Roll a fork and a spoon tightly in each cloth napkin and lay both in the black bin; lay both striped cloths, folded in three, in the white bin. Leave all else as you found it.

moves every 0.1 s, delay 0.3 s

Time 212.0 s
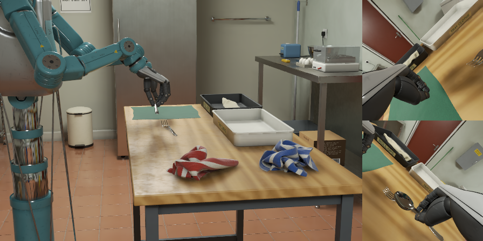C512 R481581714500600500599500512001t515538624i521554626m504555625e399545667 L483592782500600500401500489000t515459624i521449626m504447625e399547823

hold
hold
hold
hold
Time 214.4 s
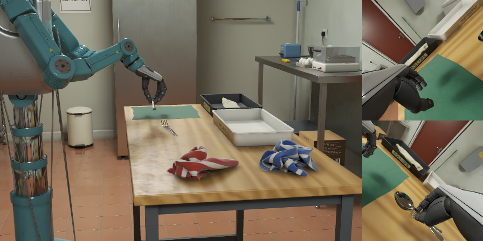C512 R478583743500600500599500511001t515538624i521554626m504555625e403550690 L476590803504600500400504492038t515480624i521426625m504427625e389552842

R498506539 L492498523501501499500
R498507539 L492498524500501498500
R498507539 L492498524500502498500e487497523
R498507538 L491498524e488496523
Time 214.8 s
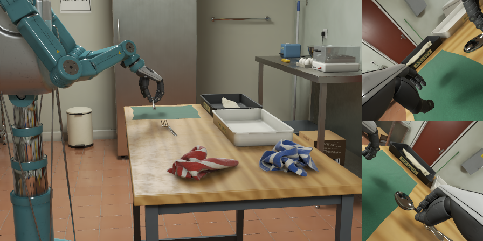C512 R478586760500600500599500511001t515538624i521554626m504555625e405552703 L473589813506600500400506494040t515481625i521426625m504426625e384552851

R499508537500501500500 L491498524500501499500e487496521
R499508536e506492528 L492499524500501498500e486496520
R498508535e510488523 L492499524500501498500
R499508532e513485520 L492498524500501498500
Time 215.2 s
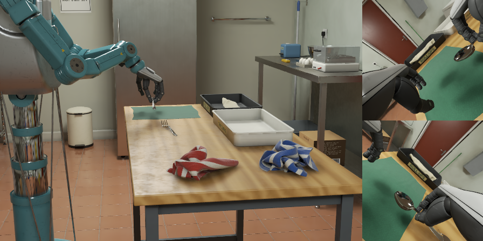C512 R477590776500600500599500510001t515538624i521554626m504555625e407550716 L469588823509600500400509496040t515481625i521426625m504426625e379551860

R500508530e514483519 L492498523500502499500
R499508528e512483520 L492498523500502499500
R499508526e509484521 L492498524500501498500
R499507524e507484522 L491498524500501498500
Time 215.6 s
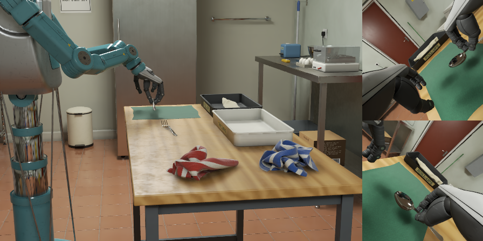C512 R477593790500600500600500510001t515538624i521554626m504555625e412544726 L466588833511599500401511498040t515481625i521426625m504426625e373549868

R500507521e505485521 L491498524500501498500
R500506518e503486520 L492498524500501498500
R500505514e502489518 L492499524500501499500
R500504512500501500500e500490516 L492498524500502499500
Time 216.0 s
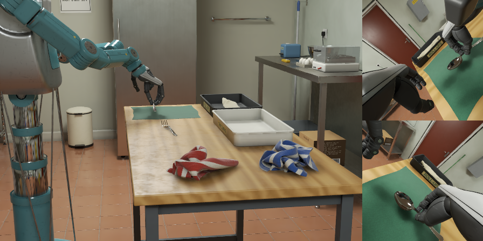C512 R477596800500600500600500510001t515538624i521554626m504555625e415537735 L463587844514599500401514500040t515481625i521426625m504426625e366545876

R500503508e500492512 L492498523500502498500
R500502505e500494507 L492498522
R500503502e500496504 L495499514
R500505500e500498503
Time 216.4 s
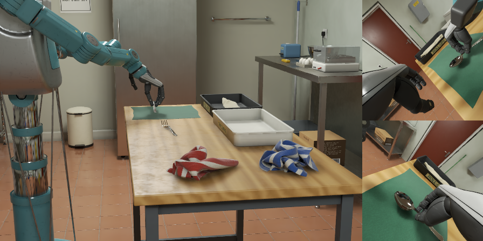C512 R477598805500600500600500509001t515538624i521554626m504555625e416533742 L460586854517599499401517502040t515481625i521426625m504426625e361540883

R501506500e500498503 L500500501501500500500
R500507500e500498503 L500500500
R500506500e499498503
R500506500e499498503
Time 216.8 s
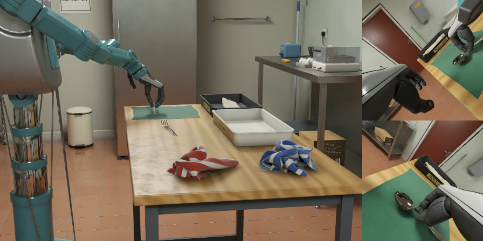C512 R477600806500600500600500509001t515538624i521554626m504555625e416531743 L459586857517598499402517502040t515481625i521426625m504426625e359538885

Re500499502
hold
hold
R500500500t500505499i500496499m500498499
